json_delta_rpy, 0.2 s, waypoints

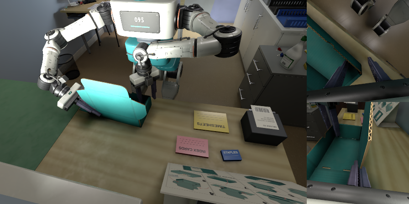R 529 -99 778, -1 79 -61, 100 -1 -4, 2. L 381 97 772, 5 1 -100, -79 62 -4, 67. Base. Camera 859 323 1335, -62 -25 -74, -31 95 -6

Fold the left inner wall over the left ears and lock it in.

{"right": {"position": {"x": -0.2, "y": 0.6, "z": -1.6}, "rotation": {"roll": -0.1, "pitch": -0.1, "yaw": 0.3}, "grip": 0.00}, "left": {"position": {"x": 15.0, "y": 9.6, "z": -4.4}, "rotation": {"roll": 1.2, "pitch": -0.2, "yaw": -24.5}, "grip": 0.47}}
